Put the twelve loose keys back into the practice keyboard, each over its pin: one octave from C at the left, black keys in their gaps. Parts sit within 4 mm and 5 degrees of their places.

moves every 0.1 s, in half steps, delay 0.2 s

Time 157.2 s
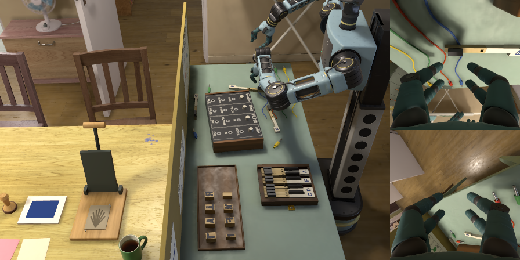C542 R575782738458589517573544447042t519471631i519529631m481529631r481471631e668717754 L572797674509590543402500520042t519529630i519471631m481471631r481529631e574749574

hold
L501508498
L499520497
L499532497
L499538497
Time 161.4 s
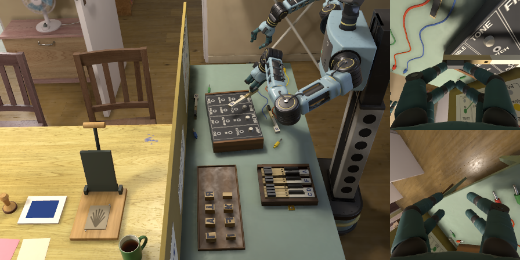C542 R574782738458589516573544447042t519471631i519529631m481529631r481471631e668717755 L554780632467590530434500425026t519522630i519479631m481493627r481508627e579742540

L477502358497416501500e544484429
L481502358497416501500
L486502356498416499500
L491500355498416499500
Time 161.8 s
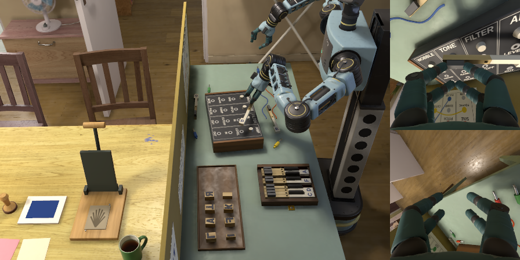C542 R574782738458589516573544447042t519471631i519529631m481529631r481471631e668717755 L550780610457590512473500404026t519522630i519479631m481493627r481508627e586740528

L495500355498416499500
L499500356498416499500
L505500357498416499500
L509500358498416499500
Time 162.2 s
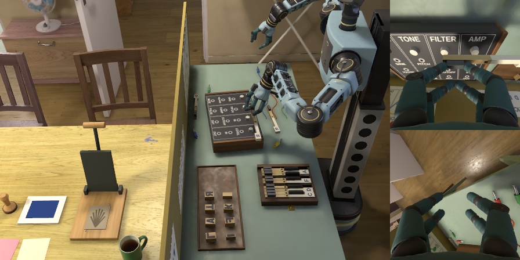C542 R574782738458589517573544447042t519471631i519529631m481529631r481471631e668717755 L549780587457590492518500402026t519522630i519479631m481493627r481508627e595737518

L515500360498416499500
L518500363498416499500
L523500366498416499500
L526502369498416499500
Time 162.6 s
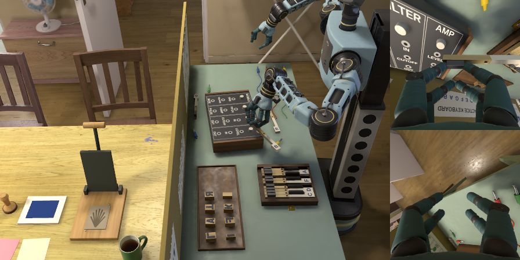C542 R574782738458589517573544447042t519471631i519529631m481529631r481471631e668718755 L550780565465590474559500419026t519522630i519479631m481493627r481508627e605733511

L529506374498416499500
L532512377498416499500
L533526386498420499500
L532540394498424499500
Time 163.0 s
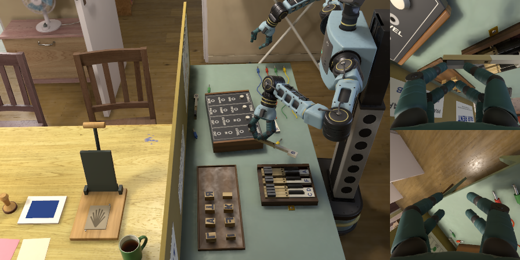C542 R574782738458589517573544447042t519471631i519529631m481529631r481471631e668718755 L554780547478590462586500449026t519522630i519479631m481493627r481508627e612730507

L528552414498436499500
L523556434500448500500
L516546459500466500500
L511534476
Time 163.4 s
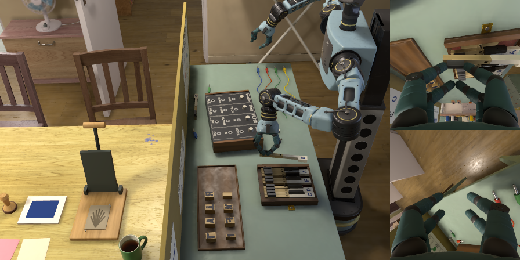C542 R574782737458589517573544447042t519471631i519529631m481529631r481471631e668718755 L559788530496590456599499490026t519522630i519479631m481493627r481508627e619727505

L505518491
hold
hold
hold
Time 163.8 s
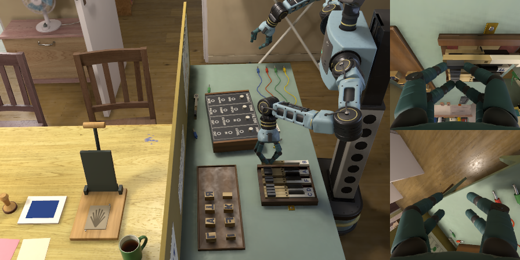C542 R574782737458589517573544447042t519471631i519529631m481529631r481471631e668718755 L560792527500590456600499498026t519522630i519479631m481493627r481508627e619727505

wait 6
L502500501
hold
hold
L502498501
hold
L502498501
hold
hold
hold
L502500501
L502504501498500499500
L502508501
L502512501499500497500
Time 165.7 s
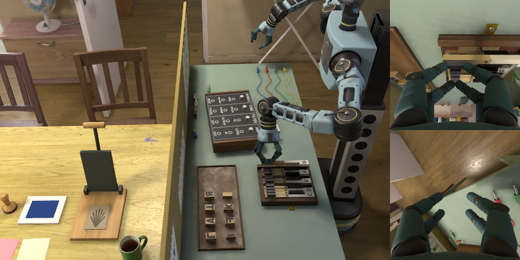C542 R574782738458589517573544447042t519471631i519529631m481529631r481471631e668718755 L560792527500590456600499498026t519522630i519479631m481493627r481508627e619727505

L502514501
L502514501500500496500
L500514500
L500514500
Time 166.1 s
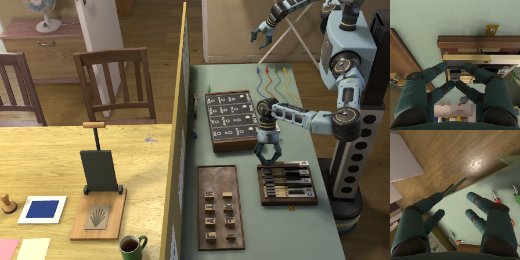C542 R574782738458589517573544447042t519471631i519529631m481529631r481471631e668718755 L560795527501590456600498498026t519522630i519479631m481493627r481508627e618729505

L500514500
L503514499
L503514499
L504512500501500503500
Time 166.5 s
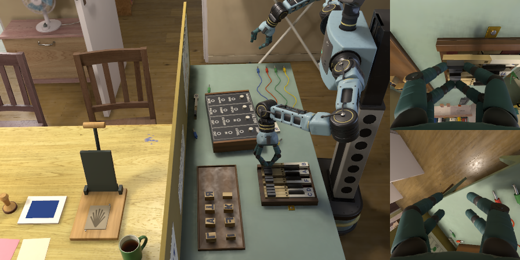C542 R574782738458589517573544447042t519471631i519529631m481529631r481471631e668718755 L560797527502589455600496498026t519522630i519479631m481493627r481508627e617730505

L504512501500500504500
L504512500
L504512501500500504500
hold
